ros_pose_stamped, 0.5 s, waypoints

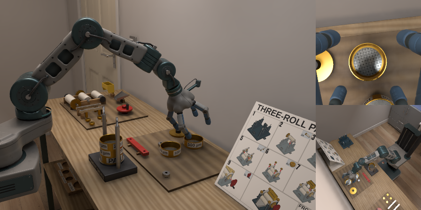R 744 -32 107, 48 -7 -88, -70 -64 -33, 112, tips 0 -66 157, 66 0 157, 0 66 157, -66 0 158. Base. Camera 77 -904 562, 48 82 -33, 87 -50 1
pose: {position: {x: 0.7442, y: -0.0322, z: 0.1073}, orientation: {x: -0.873, y: 0.420, z: -0.236, w: 0.075}}
gripper: {position: 0.1124}
thumb: {thumb_x: 0.0000, thumb_y: -0.0657, thumb_z: 0.1571}
index: {index_x: 0.0659, index_y: 0.0000, index_z: 0.1574}
middle: {middle_x: 0.0000, middle_y: 0.0657, middle_z: 0.1571}
ring: {ring_x: -0.0658, ring_y: 0.0000, ring_z: 0.1576}
base: {forward: 0.0000, left: 0.0000, turn_left: 0.000}

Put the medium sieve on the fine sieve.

pose: {position: {x: 0.7548, y: -0.0326, z: 0.0973}, orientation: {x: -0.872, y: 0.419, z: -0.238, w: 0.082}}
gripper: {position: 0.1129}
thumb: {thumb_x: 0.0000, thumb_y: -0.0658, thumb_z: 0.1571}
index: {index_x: 0.0662, index_y: 0.0000, index_z: 0.1574}
middle: {middle_x: 0.0000, middle_y: 0.0657, middle_z: 0.1570}
ring: {ring_x: -0.0657, ring_y: 0.0000, ring_z: 0.1577}
